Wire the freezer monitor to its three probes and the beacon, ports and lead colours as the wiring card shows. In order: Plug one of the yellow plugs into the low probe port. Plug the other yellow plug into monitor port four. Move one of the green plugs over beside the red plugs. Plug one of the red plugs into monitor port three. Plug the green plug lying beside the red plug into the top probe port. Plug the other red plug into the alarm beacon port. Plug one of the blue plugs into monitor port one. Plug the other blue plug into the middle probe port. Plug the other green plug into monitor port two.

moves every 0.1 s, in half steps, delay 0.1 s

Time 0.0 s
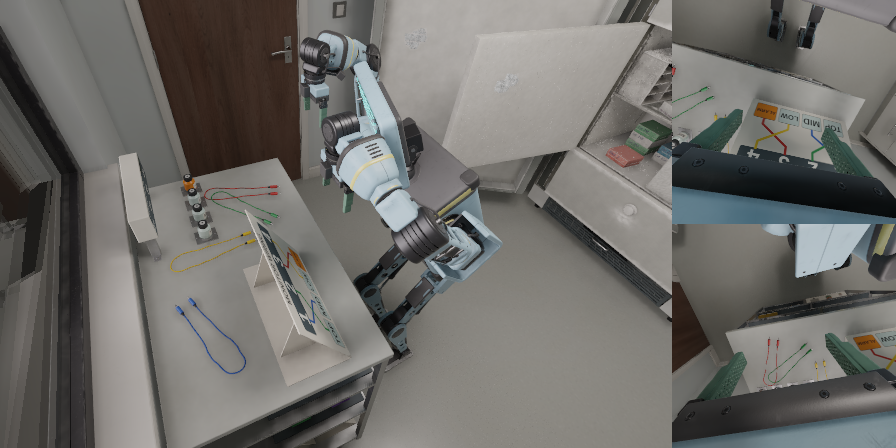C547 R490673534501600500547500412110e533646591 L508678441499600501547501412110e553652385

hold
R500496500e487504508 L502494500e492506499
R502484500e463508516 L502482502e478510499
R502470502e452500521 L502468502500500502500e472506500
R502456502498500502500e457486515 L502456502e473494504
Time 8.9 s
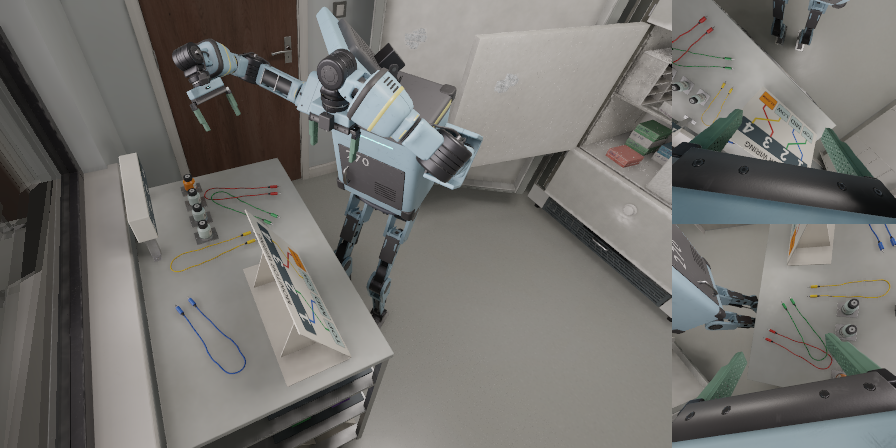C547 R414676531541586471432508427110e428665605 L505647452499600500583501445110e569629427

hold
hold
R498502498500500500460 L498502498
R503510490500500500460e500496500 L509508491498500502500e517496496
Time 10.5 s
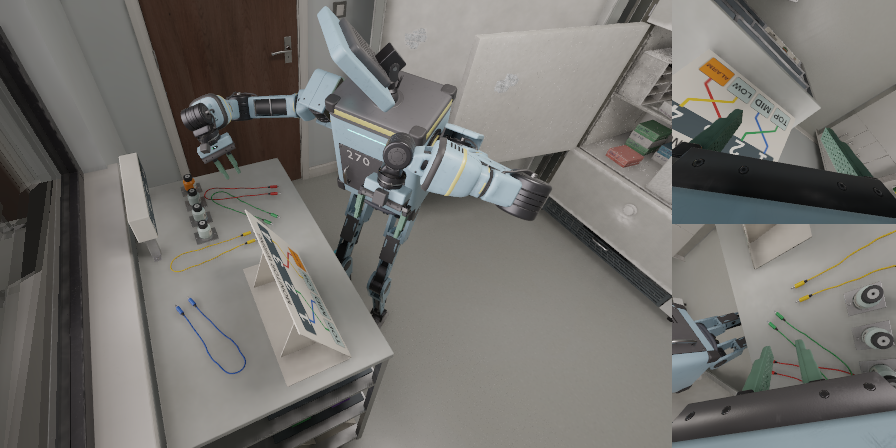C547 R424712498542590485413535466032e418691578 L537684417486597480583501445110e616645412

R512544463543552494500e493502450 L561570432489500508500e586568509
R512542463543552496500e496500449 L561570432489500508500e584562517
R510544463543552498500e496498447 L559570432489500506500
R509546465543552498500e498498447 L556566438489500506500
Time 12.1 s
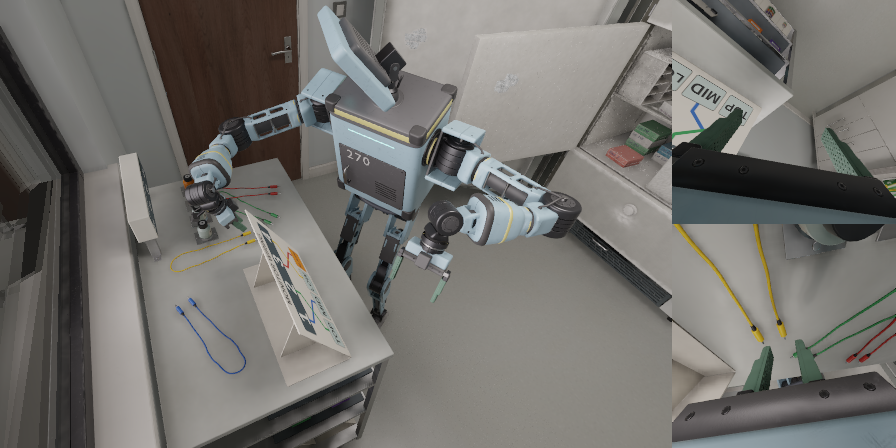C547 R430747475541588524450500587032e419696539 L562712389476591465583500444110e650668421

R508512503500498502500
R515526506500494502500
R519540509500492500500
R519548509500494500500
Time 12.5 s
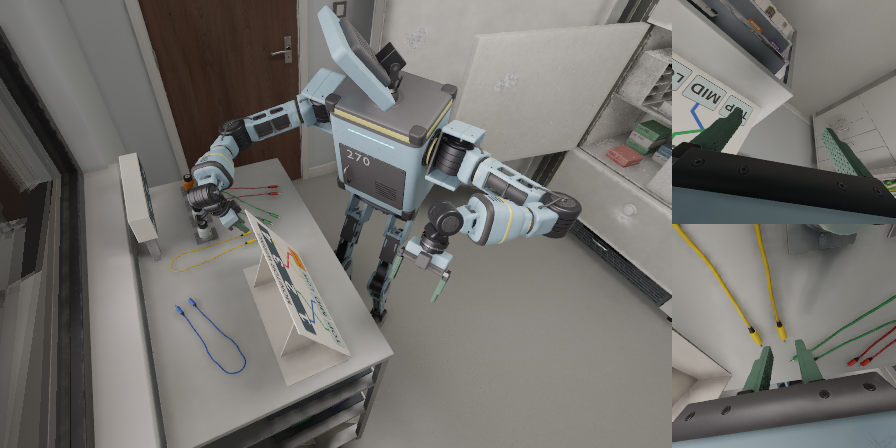C547 R432750476540588525447500585032e420697539 L562712389476591465583500444110e650668421

R513546506500496500500
R506536503
R500526500
R500522500
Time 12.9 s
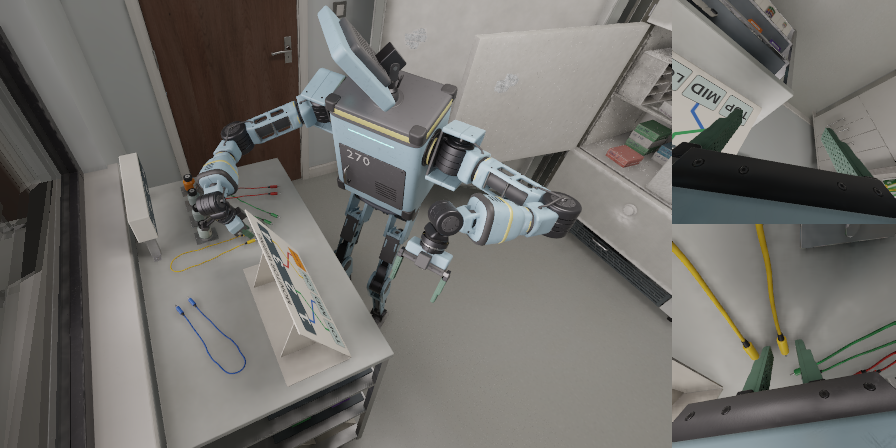C547 R435758477539588526445500584032e421701540 L562712390476591465583500444110e650668421

R500524500
hold
hold
hold
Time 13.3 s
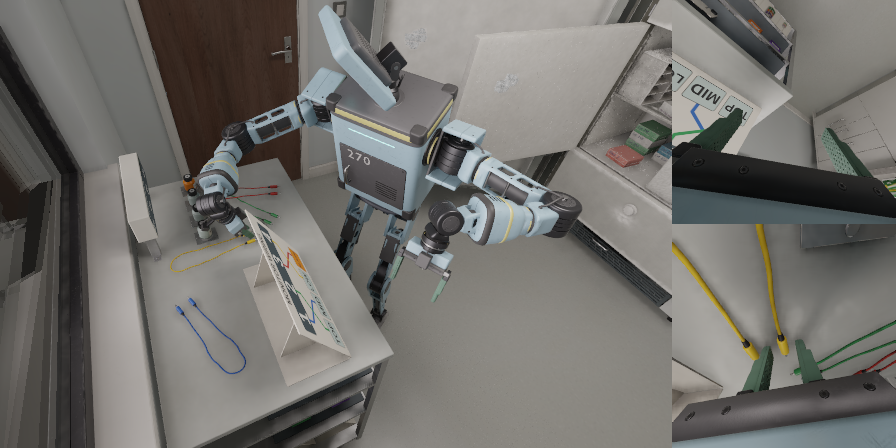C547 R435758477539588526445500584032e421701539 L562712390476591465583500444110e650668421

R500510500
R498498500
R490496497498504500500
R485496494498506502500
R490502497
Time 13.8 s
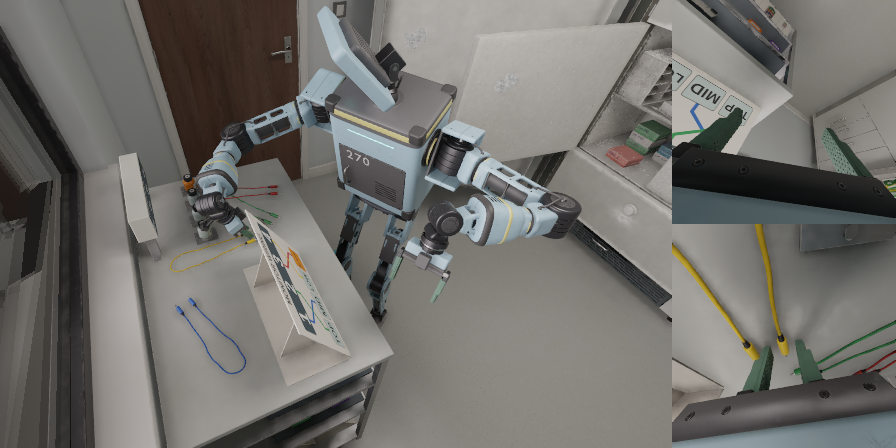C547 R434758477540588526446500584032e421701539 L562712389476591465583500444110e650669421

R498508498500502500500
hold
L500502500
hold
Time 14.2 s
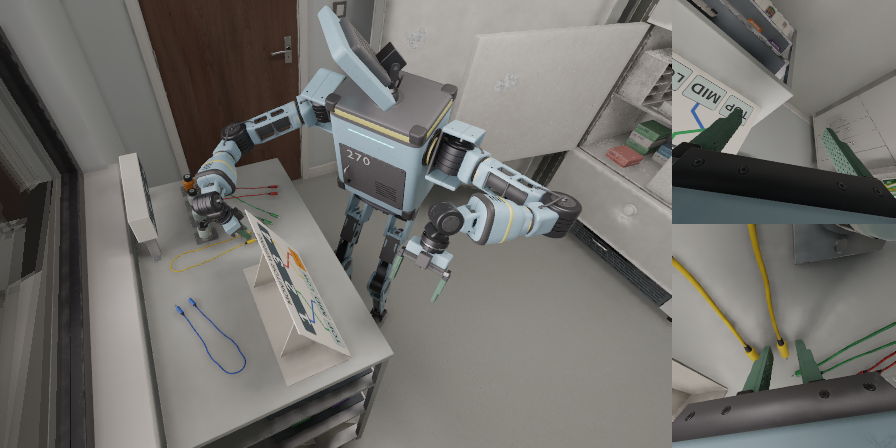C547 R433758476540588525448500585032e421700539 L562712390476591465583500444110e650668421

hold
R500506500498500500468
hold
hold
hold
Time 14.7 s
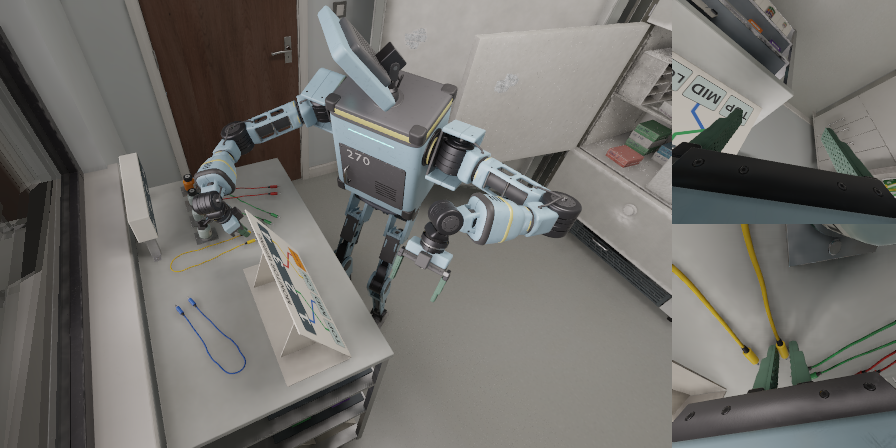C547 R432758477540588524448500586011e421700540 L562712390476591465583500444110e650668421

hold
hold
R502500498
R502492498
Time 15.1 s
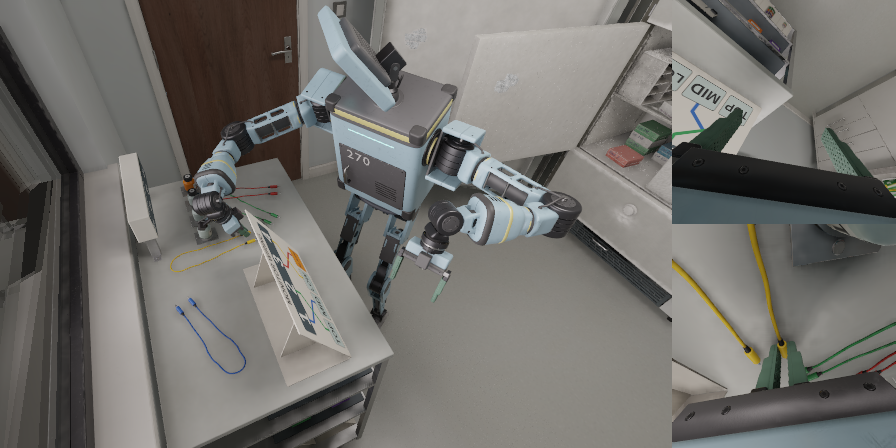C547 R432758476540588524448500585011e421700539 L562712390476591465583500444110e650668421

R502474498500500500500
R500452498
R492434499503502505500
R481422495506504511500e489452490
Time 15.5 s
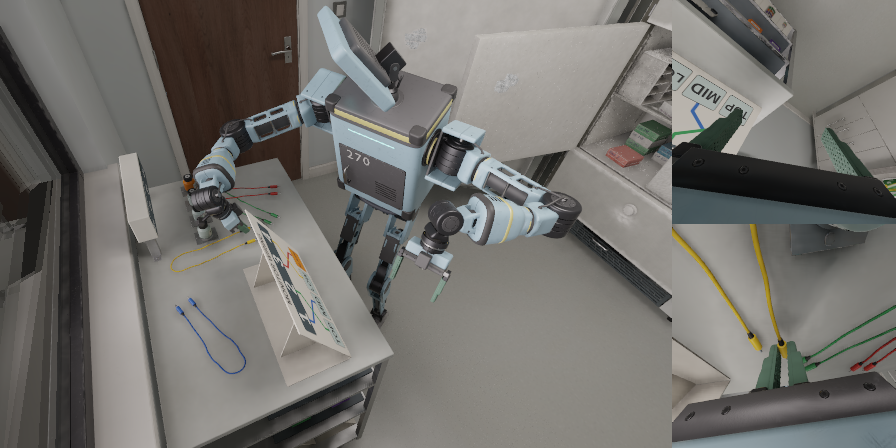C547 R432751476539589524448500586011e420698540 L562712390476591465583500444110e651668421

R459416488511510522500e489422478
R436416480515516537500e495398463
R417416475517520549500e506388450
R405418473518522557500e519394444
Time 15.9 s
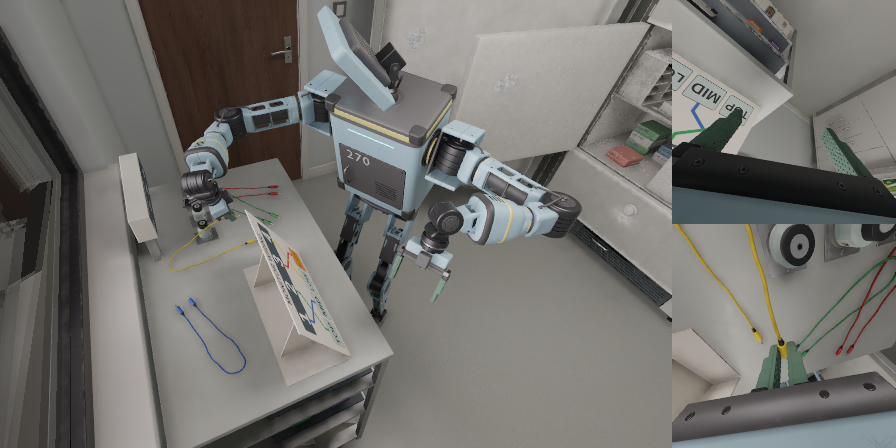C547 R421732473522593529458482589011e418682535 L562712390476591465583500444110e651668421

R399422483515524561500e523408453
R397428499511526562500e518430474
R397448527507524564500e503456505
R399466555502522565500
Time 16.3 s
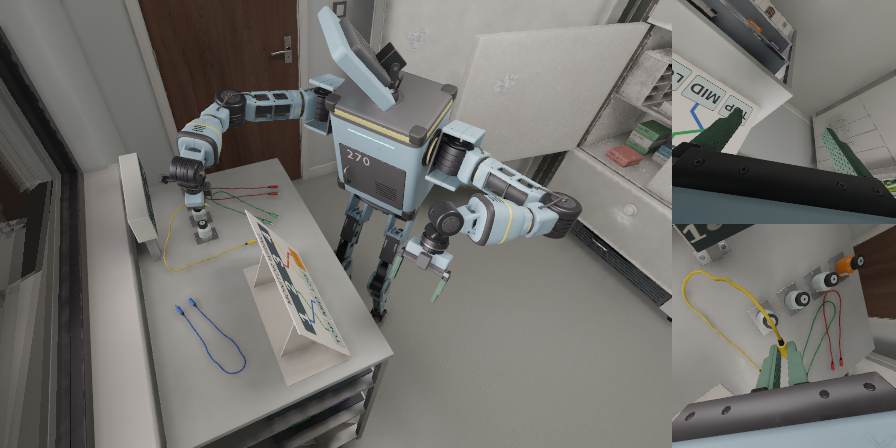C547 R399716471485592538490461591011e422662526 L562712389476591465583500444110e650668421

R401476578498522564500
R407490591494520564500
R425502596490518565500
R451516598486516565500
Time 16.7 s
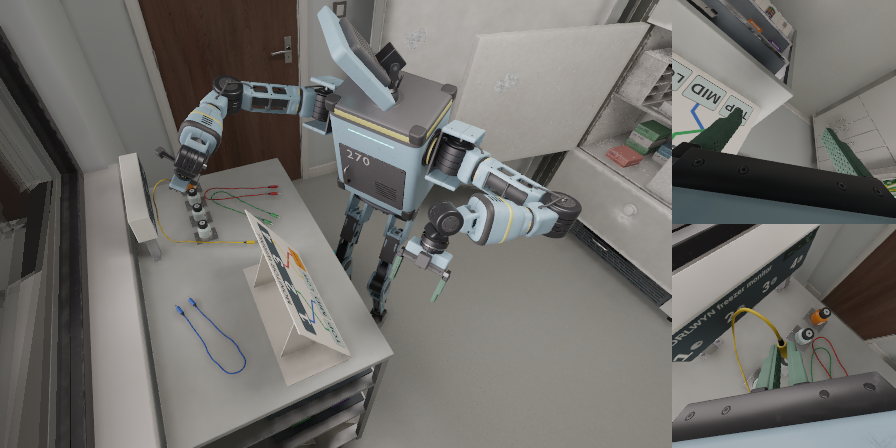C547 R378711488449576540523467592011e418658539 L562712390476591465583500444110e650668421

R475532595485514560500
R497546589484510554500
R508560570487506543500
R509566546492504527500
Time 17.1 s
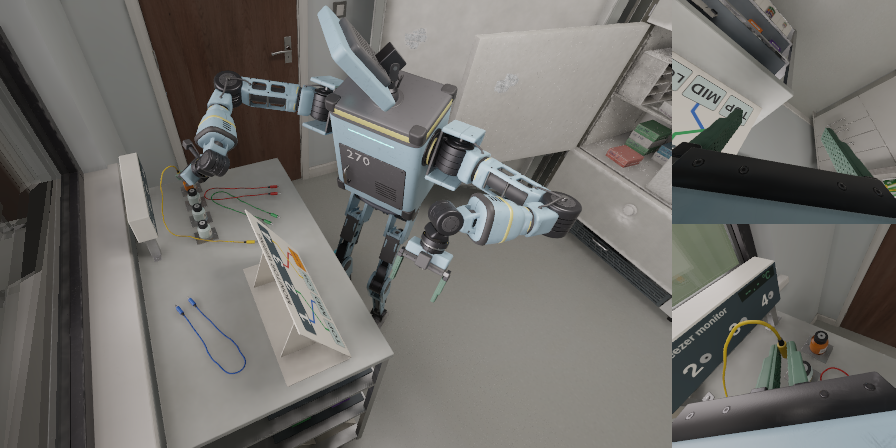C547 R374720508424553537540493591011e415664559 L562712390476591465583500444110e651668421

R505556523496504516500
R501542506
R500526500
hold
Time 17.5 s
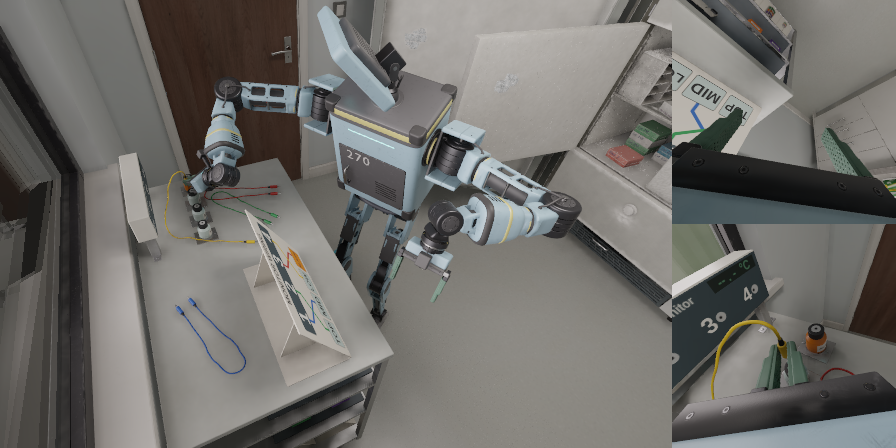C547 R375731513420546537542500591011e414670561 L562712389476591465583500444110e651668421

hold
hold
hold
R506506501
R512510504502500500500
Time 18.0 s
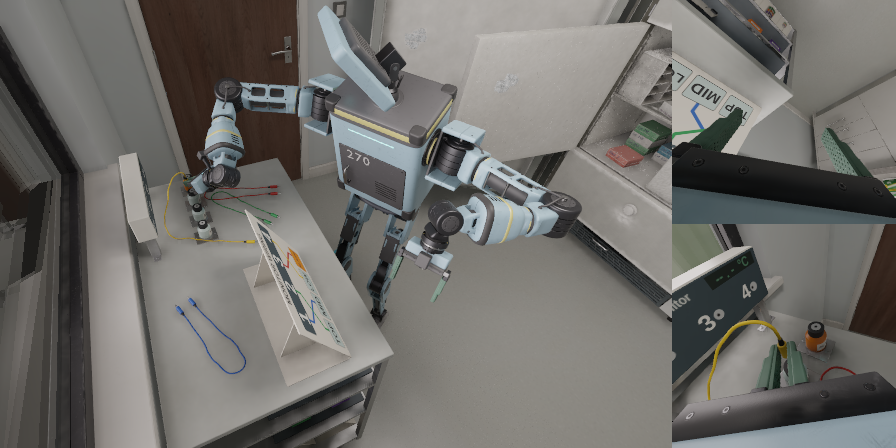C547 R375731513420547537542500591011e414671561 L562712390476591465583500444110e650668421

R510510503
R504510501
R500510500
R498510500
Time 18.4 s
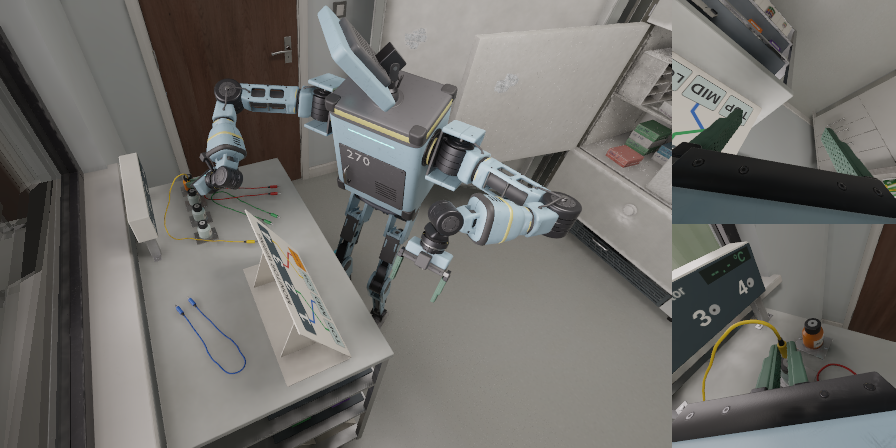C547 R377733513420546538542499591011e414672560 L562712390476591465583500444110e650668421

R500514500
R500516500
hold
R500504500
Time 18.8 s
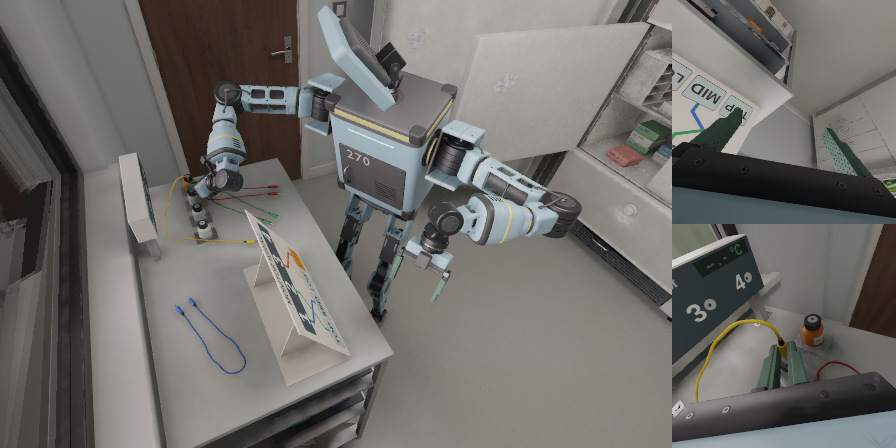C547 R377736513420546538542499591011e414673560 L562712390476591465583500444110e650668421

hold
hold
R500512500
R500522500500500498500
R498524500499500496500
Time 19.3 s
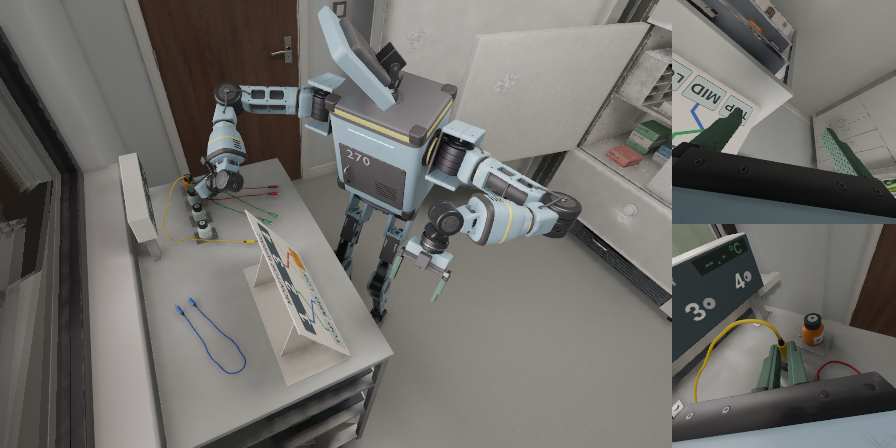C547 R377737513419546538542499591011e414673559 L562712390476591465583500444110e650668421

R498526500
hold
R498520500499498494500
hold
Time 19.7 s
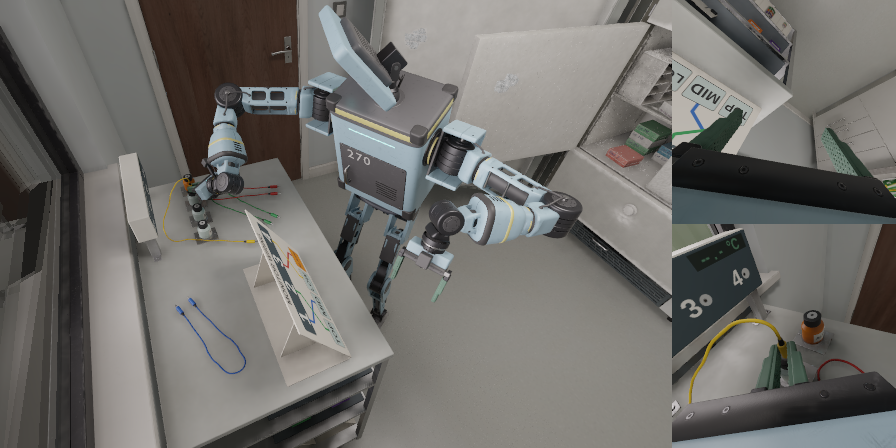C547 R377738513419545538543499590011e414674558 L563712390476591465583500444110e650668421

hold
R498522500
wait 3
R498514500
R498508500499498496500
R500506500
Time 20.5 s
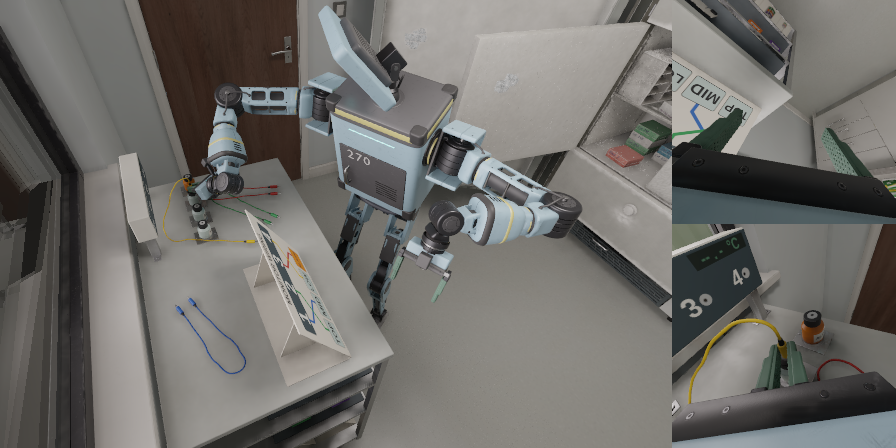C547 R377738513419545538542499591011e414674558 L562712390476591465583500444110e650668421

hold
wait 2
R500502500500500498500
R500498500
hold
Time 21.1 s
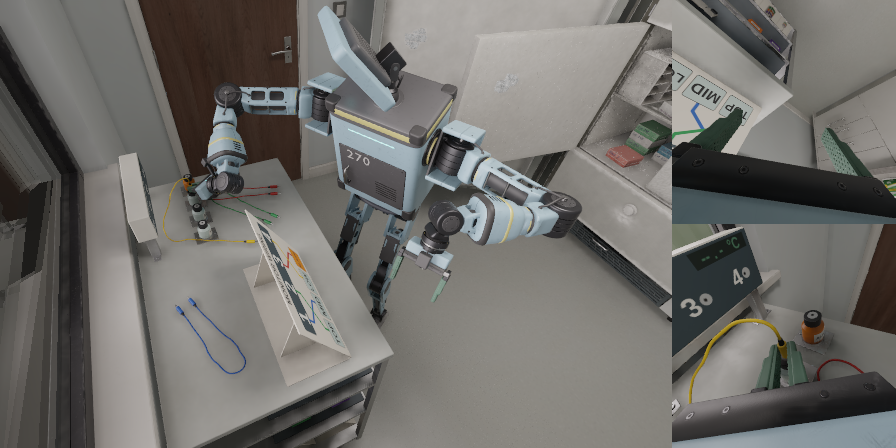C547 R377738513419546538542499591011e414674559 L562712390476591465583500444110e651668421

hold
hold
hold
R500498500500500500521
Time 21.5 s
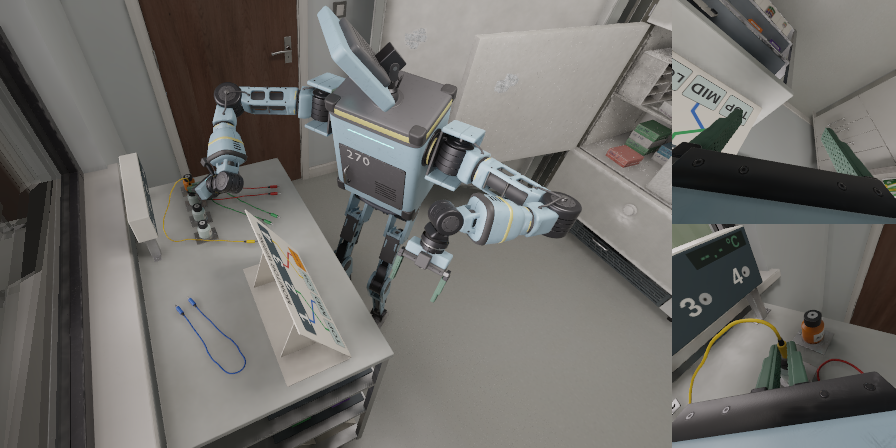C547 R377738513420546538542499591011e414674559 L562712390476591465583500444110e651668421

hold
hold
R500502500
R502498498
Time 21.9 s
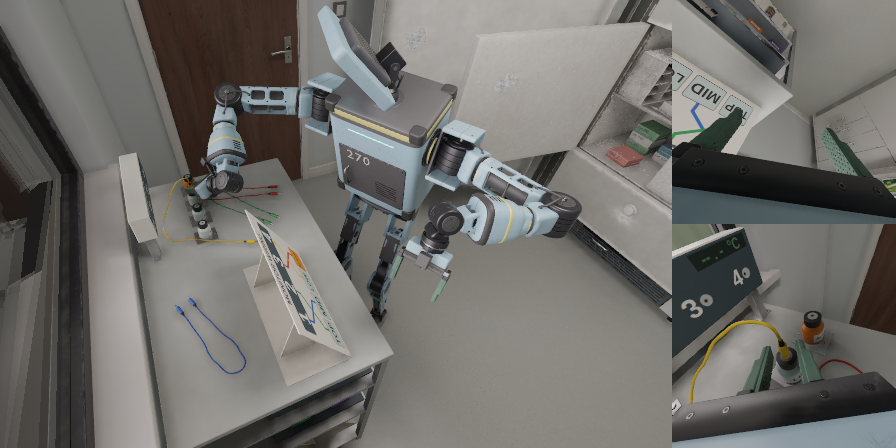C547 R377738513420546538542499591032e414674559 L562712390476591465583500444110e651668421

R509494495
R518482491e500488490
R528468486
R533450485
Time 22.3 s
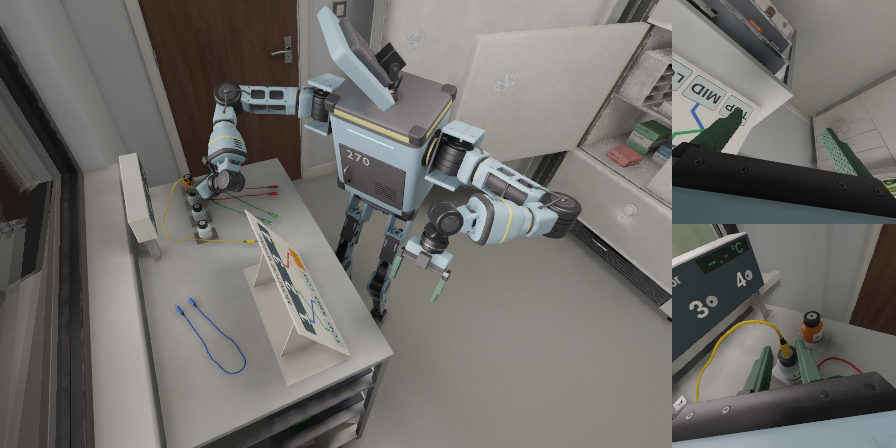C547 R379735512420546538542499591032e414672559 L562712390476591465583500444110e650669421

R530430486
R526420488500500498500
R520418487501500492500
R526434478499498478500e506462501
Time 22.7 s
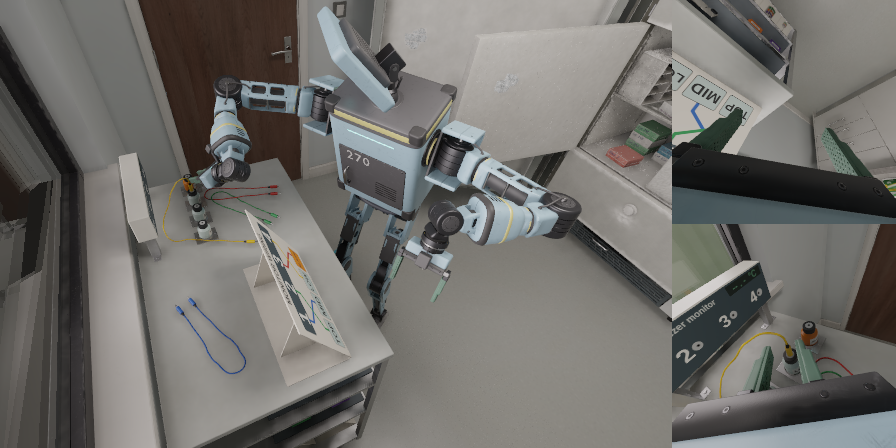C547 R386719509420548537541498591032e414667559 L562712390476591465583500444110e650669421

R542460464497496463500e506464489
R558484448496494449500e506464475
R572504440495492439500e505476468
R577506435491490436500e504486470
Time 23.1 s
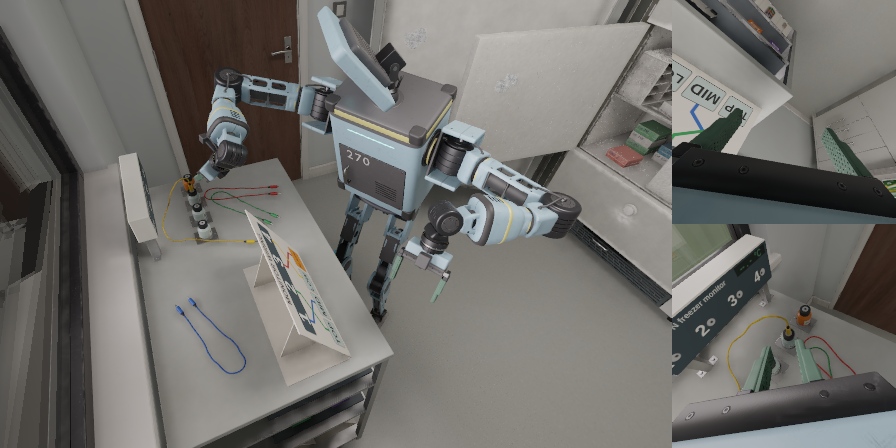C547 R396712500438571534536487592032e415660557 L562713390476591465583500444110e650669421

R581508433488488433500e504494472
R581510433486486433500e502502474
R581506433484484435500
R581506433481484436500
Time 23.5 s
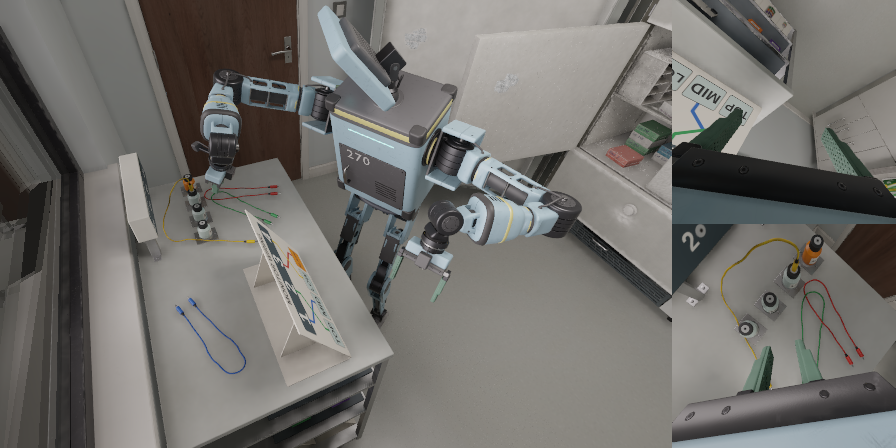C547 R414713485477595522519482597032e416658551 L562712390476591465583500444110e650668421

R581502431477484438500
R576508437476486442500
R565516445479488450500
R548534461483490463500
